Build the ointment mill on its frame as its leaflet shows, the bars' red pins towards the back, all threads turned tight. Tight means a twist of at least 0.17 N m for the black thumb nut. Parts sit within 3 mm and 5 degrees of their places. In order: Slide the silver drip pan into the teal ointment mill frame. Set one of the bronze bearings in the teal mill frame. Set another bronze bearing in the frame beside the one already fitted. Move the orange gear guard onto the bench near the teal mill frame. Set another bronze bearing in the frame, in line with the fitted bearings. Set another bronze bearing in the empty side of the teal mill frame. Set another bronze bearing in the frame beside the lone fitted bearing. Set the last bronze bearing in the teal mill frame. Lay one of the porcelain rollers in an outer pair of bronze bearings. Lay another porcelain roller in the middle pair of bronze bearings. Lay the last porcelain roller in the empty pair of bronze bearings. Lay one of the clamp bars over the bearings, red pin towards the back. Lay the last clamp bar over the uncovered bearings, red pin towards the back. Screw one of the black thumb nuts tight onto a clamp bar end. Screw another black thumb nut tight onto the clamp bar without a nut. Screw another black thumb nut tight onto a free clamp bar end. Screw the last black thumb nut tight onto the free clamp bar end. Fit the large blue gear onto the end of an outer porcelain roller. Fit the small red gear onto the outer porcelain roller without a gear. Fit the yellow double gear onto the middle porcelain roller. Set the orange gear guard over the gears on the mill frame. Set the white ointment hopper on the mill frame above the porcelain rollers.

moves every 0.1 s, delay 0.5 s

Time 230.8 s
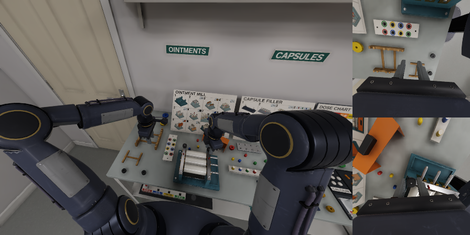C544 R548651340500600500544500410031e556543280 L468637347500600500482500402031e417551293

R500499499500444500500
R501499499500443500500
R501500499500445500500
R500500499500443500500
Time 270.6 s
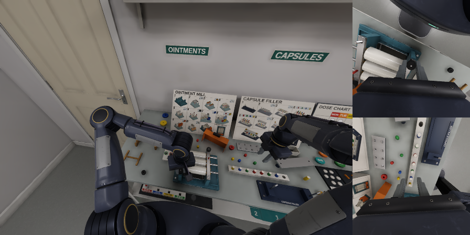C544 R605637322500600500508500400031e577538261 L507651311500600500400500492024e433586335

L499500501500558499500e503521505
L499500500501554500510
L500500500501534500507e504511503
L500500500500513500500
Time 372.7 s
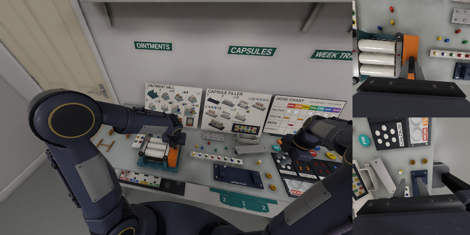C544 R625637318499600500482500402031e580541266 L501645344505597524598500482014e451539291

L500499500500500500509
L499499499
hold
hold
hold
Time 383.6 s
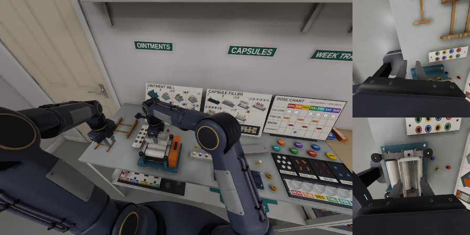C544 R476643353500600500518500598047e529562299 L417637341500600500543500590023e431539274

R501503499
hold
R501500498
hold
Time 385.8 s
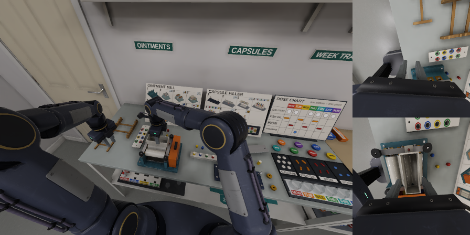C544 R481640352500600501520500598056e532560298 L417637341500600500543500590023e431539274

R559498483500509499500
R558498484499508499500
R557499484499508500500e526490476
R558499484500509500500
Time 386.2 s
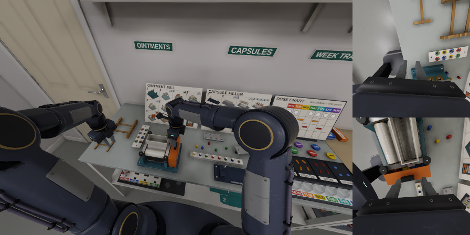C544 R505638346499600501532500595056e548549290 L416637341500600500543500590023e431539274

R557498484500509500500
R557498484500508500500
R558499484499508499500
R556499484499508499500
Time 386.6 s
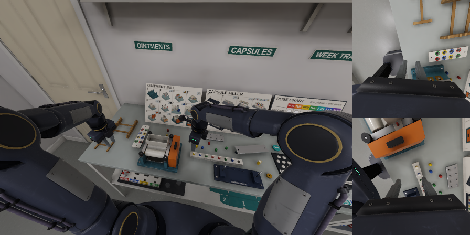C544 R530638339499600500545500589056e563543280 L416637341500600500543500590023e431539274

R550499486500508500500
R537499489500506500500
R523499493500504499500
R511499497
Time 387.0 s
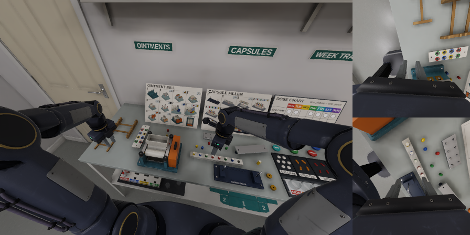C544 R559638332499600500557500582056e577539266 L416637341500600500543500590023e430539275

hold
hold
hold
hold
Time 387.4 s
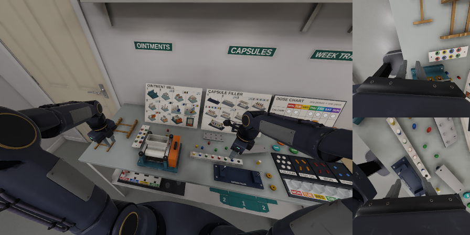C544 R574637328499600500564500577056e581539260 L416637341500600500543500590023e430539275

hold
R499500499
hold
hold
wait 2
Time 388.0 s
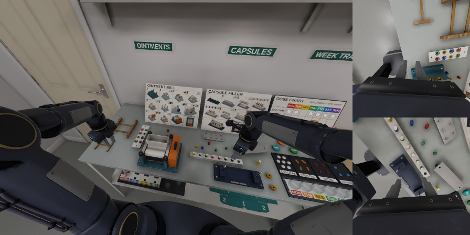C544 R576637327500600500565500576056e581539259 L416637341500600500543500590023e430539275

hold
hold
hold
hold
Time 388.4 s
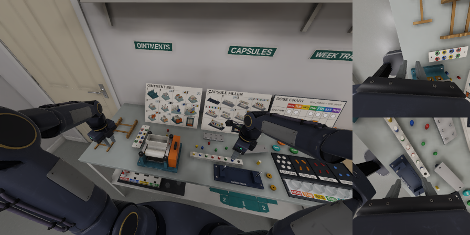C544 R576637327500600500565500576056e581539260 L416637341500600500543500590023e430539275

hold
hold
hold
hold
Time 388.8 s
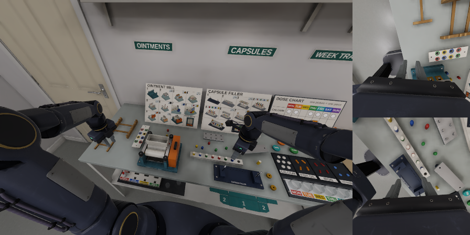C544 R576637327500600500565500576056e581539260 L416637341500600500543500590023e430539275

hold
hold
hold
hold
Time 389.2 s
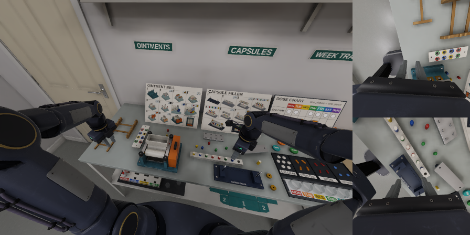C544 R576637327500600500565500576056e581539260 L416637341500600500543500590023e430539275

done
